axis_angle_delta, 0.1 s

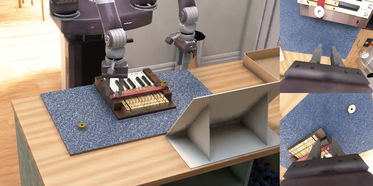R 519 -140 987, -1 1 -100, -36 -93 -1, 37. L 428 206 999, -1 0 -100, -100 1 1, 31. Base. Camera 1899 -732 1919, -76 39 -53, 42 91 6

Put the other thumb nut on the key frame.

right position: 1.1 -5.1 -0.3; rotation: -0.06 0.00 -1.00 7.7
left position: 0.6 -1.4 -0.2; rotation: 0.00 0.01 1.00 15.7; gripper: 3.4
base: 0.0 0.0 0.0
